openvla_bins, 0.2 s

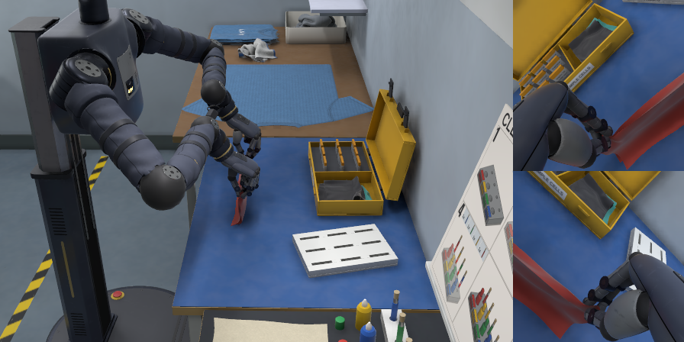R -34 59 1655, -3 88 47, 99 -3 11, 0, tips 16 35 124, 25 46 124, 6 45 124, -10 43 56, -22 42 51. L -29 -40 1835, -2 87 49, -99 -10 13, 0, tips 14 -37 124, 23 -47 125, 7 -48 124, -10 -43 56, -22 -42 51. Base. Camera 946, -1 -88 -48

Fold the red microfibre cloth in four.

138 135 132 128 126 132 0 128 128 128 128 128 128 128 128 128 128 128 128 128 128 128 138 134 131 128 125 133 0 128 128 128 128 128 128 128 128 128 128 128 128 128 128 128 128 128 128
